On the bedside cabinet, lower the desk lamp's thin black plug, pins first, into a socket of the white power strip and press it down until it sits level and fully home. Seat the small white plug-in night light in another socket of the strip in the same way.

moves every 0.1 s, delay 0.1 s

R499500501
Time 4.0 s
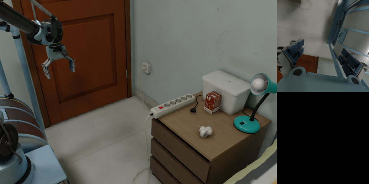C531 R394643539500600500418500443120

R506501501500498500497
R517503501500495500492
R532506501500491500500
R544508501500487499495
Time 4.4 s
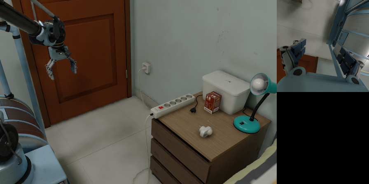C531 R399644539500600500421500439112

R551509501500485499500
R552509501500484499496
R553509501500484499500
R553509501499484498495
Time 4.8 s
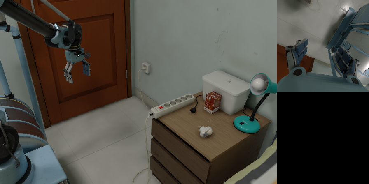C531 R420648540500600501436501423102

R553510501499484498500
R553510501500484499495
R553509501500484499500
R553509501500484498496
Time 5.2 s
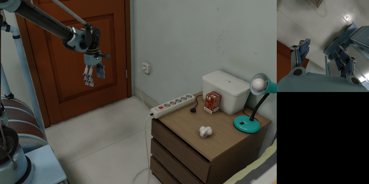C531 R443652540500600501456501410091

R553509502500484498500
R553510501500484498495
R553510501499484499500
R553509501499485499495
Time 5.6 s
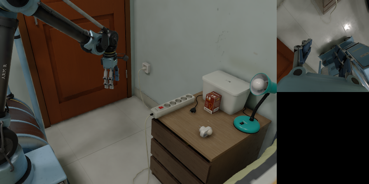C531 R465656540501600501478502402081

R553509501500485498500
R553509501500484498496
R553509502500484499500
R553509502500484499495
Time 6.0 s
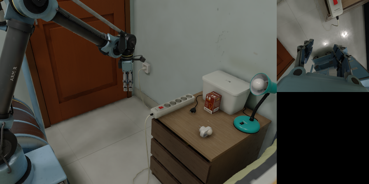C531 R488660540502600501501501400071

R553510501500484498500
R553510501500484498495
R552509501500484499500
R552509501500484499495
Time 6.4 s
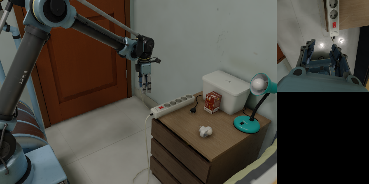C531 R510664540502600502525501403060

R553509502500485498500
R552510502500485498496
R552509501500484499500
R552509501500484499495
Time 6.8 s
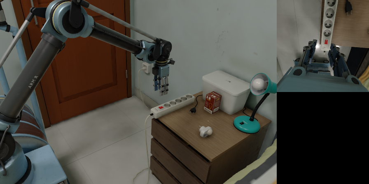C531 R532668541503600503546501411050

R552509501500484499500
R552510501500484499495
R552511502500484498500
R552512503500485498497
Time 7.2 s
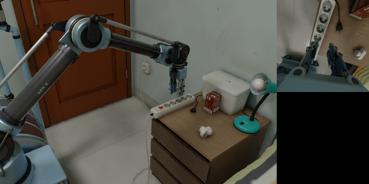C531 R555672540502600503566501425039

R549516505500486499500
R546523506500487499500
R537530509501489499500
R526535511501493499500
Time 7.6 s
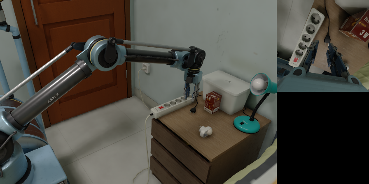C531 R576680542502600504580500440035

R516532511500496499500
R510525509500497499500
R506515506
R502506503
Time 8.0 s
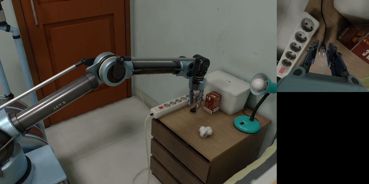C531 R582693546502600504584500445035

hold
hold
hold
hold
hold
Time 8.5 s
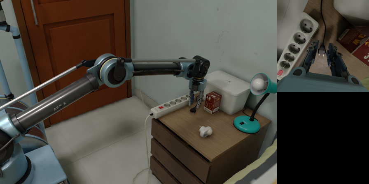C531 R583694546503600504584500445035

R500499501
hold
R499499501
hold
hold
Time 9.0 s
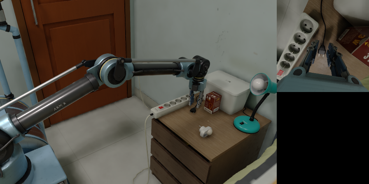C531 R583693546503600504584500445035

R502504503499500500500
R503509506498500501500
R504512507498500501500
R503512506498500501500
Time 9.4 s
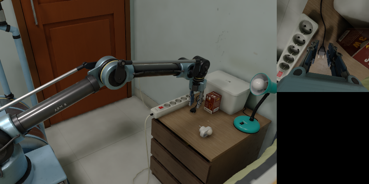C531 R583695548502600503584500445035

R501512504
R500513502
R500509501
R500504501
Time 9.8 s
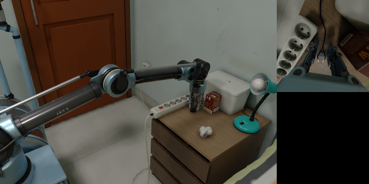C531 R584701549501600501584500445035

hold
hold
R500502500500500500490
R500502500500500499490
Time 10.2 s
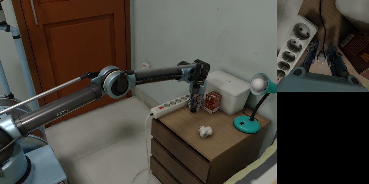C531 R584701549501600501584500445035

R500502500500500499488
hold
hold
hold
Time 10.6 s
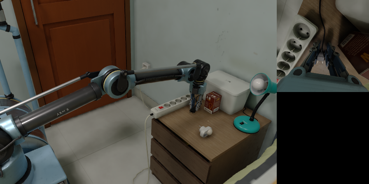C531 R584701549501600501584500445023

R500497501502501498500
R501488502504502496500
R501482503507503492500
R501482503510504489500
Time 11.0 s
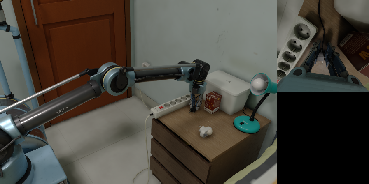C531 R585700549504600504583499444023

R501486502512504488500
R501488502513504488500
R501489502513504488500
R501489502513504487500
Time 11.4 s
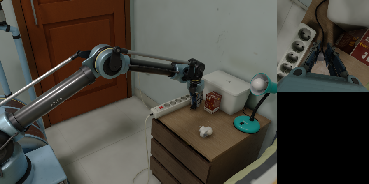C531 R585694550521596519579495439023

R501490502512505487500
R501490503512505488500
R501491503512504488500
R501492502513504487500
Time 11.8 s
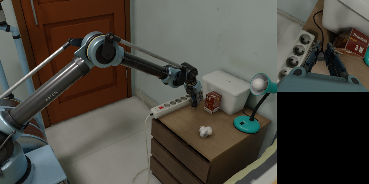C531 R586690551539586534573493433023

R501494502513505487500
R501494503512505488500
R501494503512504488500
R501494502512504487500
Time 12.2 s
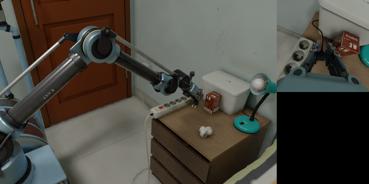C531 R586687552556569545567493426023

R501496502512505487500
R501499503512505488500
R501502503513504488500
R501505502513504487500
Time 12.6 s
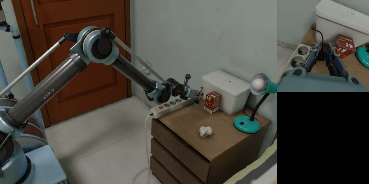C531 R587685553570549552561495421023

R500507501511504488500
R500507502509504491500
R499504502506502494500
R499502502503501497500
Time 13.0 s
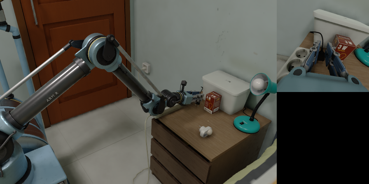C531 R587688553580527554556499417023

hold
hold
hold
R500503500
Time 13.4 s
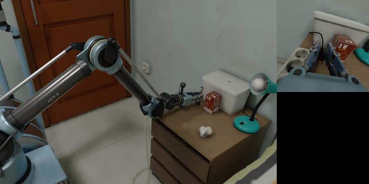C531 R587688553581524554556500417023

R501507499
R501508498
R500509498
R496508498
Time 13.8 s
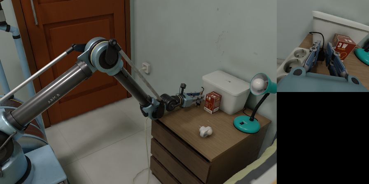C531 R588689552581522554556500417024

R492507496
R491507495496500505500
R492507496494500509500
R495507498492500512500
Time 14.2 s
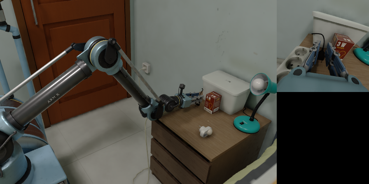C531 R586689551581523554556500417024

R498507500490500514500
R500508502490500515500
R501508502490500514500
R502508503490500514500
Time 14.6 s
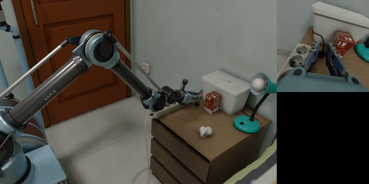C531 R586688551575542550556500417025

R502506503491500513490
R501495502494500509500
R499481502
R496466507
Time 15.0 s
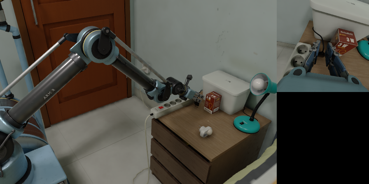C531 R587687551568558545556500417025

R492464514
R486477526
R481492535
R482500533
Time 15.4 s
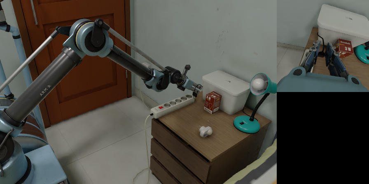C531 R583675559568558545556500417025

R486501524
R492501513
R497500505
hold
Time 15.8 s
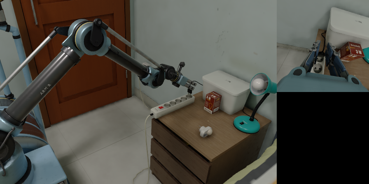C531 R578676567568558545556500417025

hold
R500505500498500503500
R501511499497501505500
R501514500
R500513501499500501500
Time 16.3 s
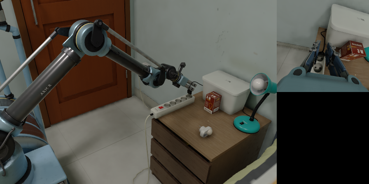C531 R578678567566561544555500417025

R500510501
R499507500499500500500
R500507500499500501500
R500508501
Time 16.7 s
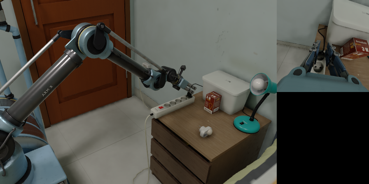C531 R578683567565562543555500417025

R500510501499500501500
R500512501
R500508501
hold
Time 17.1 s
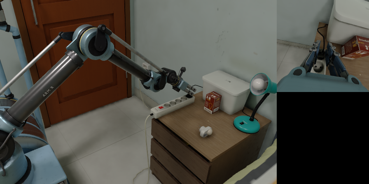C531 R578686567565563543555499417024

hold
R500510501499500502500
R500513501
R500513502
R500510501
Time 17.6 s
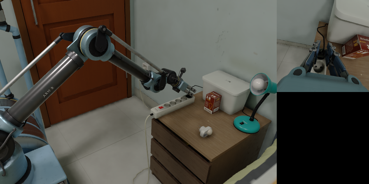C531 R578687567565563543555500416024

R499504501499500500500
R499499500500500499500
R499497500
hold
